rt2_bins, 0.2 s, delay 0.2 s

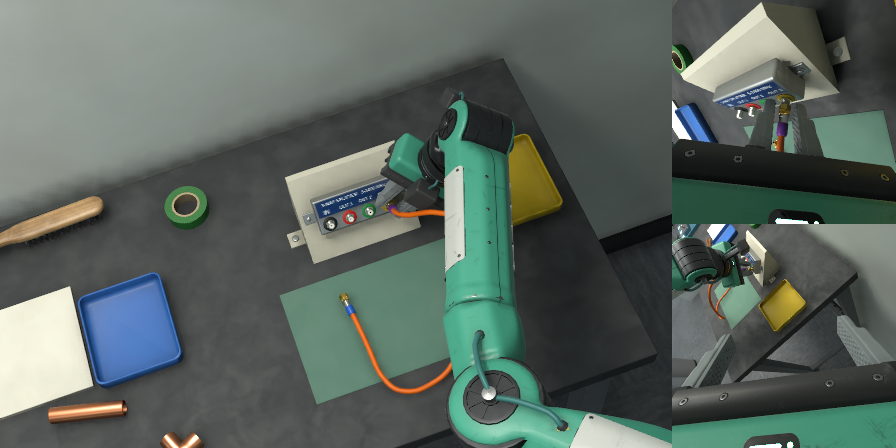R 468 -376 270, 63 48 -61, 30 -88 -38, 110. L 734 -63 73, 50 18 -84, -84 -10 -53, 20. Camera 335 596 1385, 30 -40 -87, -89 -45 -11

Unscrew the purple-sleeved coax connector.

0 128 128 128 128 128 128 0 127 128 128 153 107 93 210
